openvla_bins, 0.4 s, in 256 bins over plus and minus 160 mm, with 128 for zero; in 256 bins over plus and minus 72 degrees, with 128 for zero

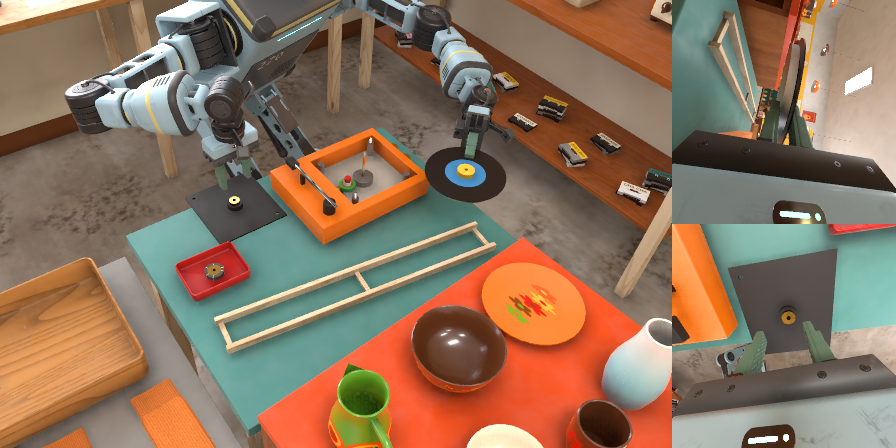R -225 -103 1399, -2 70 71, -77 45 -46, 52. L 297 -149 1401, -27 69 -67, 3 -69 -73, 13. Camera 1030, 3 -69 -72

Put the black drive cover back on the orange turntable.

123 138 137 128 133 133 120 128 128 128 128 128 128 0
